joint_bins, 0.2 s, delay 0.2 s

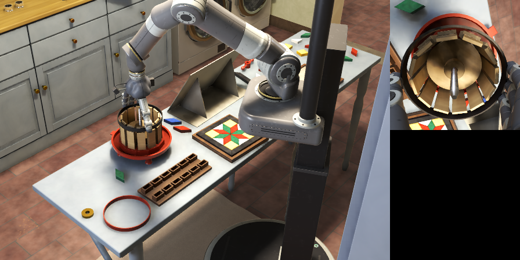R joints -31 48 -42 108 33 49 0, 581 -18 952, 0 -1 -100, 64 -77 1, 152, tips 0 -100 172, 30 92 177, 0 97 175, -30 92 177. Torso joints 874. Base. Camera -70 1643 2147, 20 -79 -58, -97 -25 1

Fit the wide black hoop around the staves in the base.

128 133 128 128 135 126 126 255 128 125 127 128 130 127 128 129 128 128 129 128 128 128 128 128
